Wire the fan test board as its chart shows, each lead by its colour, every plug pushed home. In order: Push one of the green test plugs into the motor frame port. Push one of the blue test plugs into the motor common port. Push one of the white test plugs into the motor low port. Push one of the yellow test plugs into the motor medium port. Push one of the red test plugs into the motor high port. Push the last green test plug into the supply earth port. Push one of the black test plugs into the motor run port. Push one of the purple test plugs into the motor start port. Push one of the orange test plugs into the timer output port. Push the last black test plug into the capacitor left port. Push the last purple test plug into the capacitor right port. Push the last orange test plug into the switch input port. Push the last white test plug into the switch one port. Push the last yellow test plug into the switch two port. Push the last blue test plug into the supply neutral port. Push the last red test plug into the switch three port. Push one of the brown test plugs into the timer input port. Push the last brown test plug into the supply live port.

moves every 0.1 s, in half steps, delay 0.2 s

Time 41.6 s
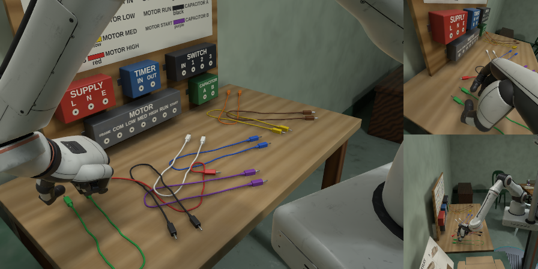C530 R426611388467589531565497576010t525544655i525590657m508562605r486557594l470555584e505485337

R498512495502520505500
R499510496501516504500
hold
R500500500500502500500
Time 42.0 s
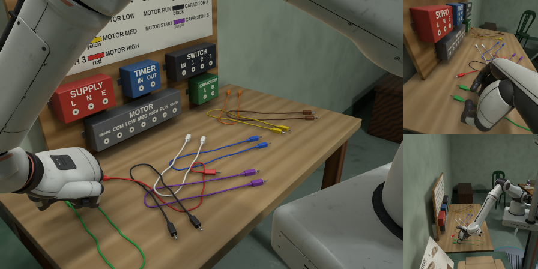C530 R425614387469588537576499565010t525544655i525590657m508562605r486557594l470555584e501492336

hold
hold
R495506513
R487514525
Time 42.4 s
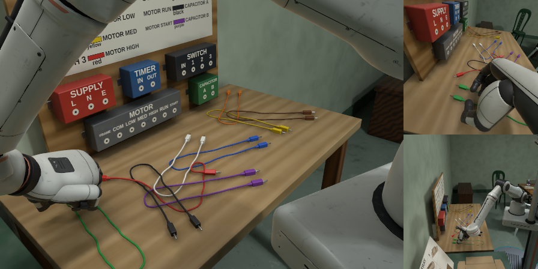C530 R425615388470588537576499565010t525544655i525590657m508562605r486557594l470555584e500493336

R483524530
R484528528
R489530519
R492526510
